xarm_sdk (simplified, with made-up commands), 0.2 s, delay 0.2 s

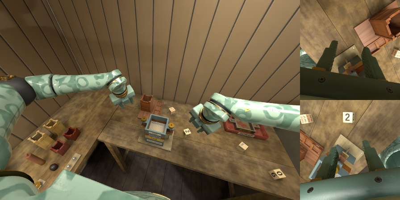R 444 -106 1071, 28 8 -96, -65 -72 -25, 46. L 482 265 1072, 29 3 -96, 70 -69 19, 46. Base. Camera 103 22 1535, 68 19 -71, 28 -96 0
right.set_servo_cartesian([444.3, -105.8, 1071.3, -165.5, -8.4, -44.5])
right.set_gripper_position(357)
left.set_servo_cartesian([482.4, 264.7, 1071.9, 168.8, -12.7, 47.6])
left.set_gripper_position(356)
base.move(0.0, 0.0, 0.0)

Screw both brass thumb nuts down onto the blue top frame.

right.set_servo_cartesian([444.9, -129.6, 1073.6, -163.0, -11.0, -43.1])
left.set_servo_cartesian([490.6, 289.5, 1073.6, 166.1, -15.2, 50.3])
base.move(-0.1, -0.1, 0.0)
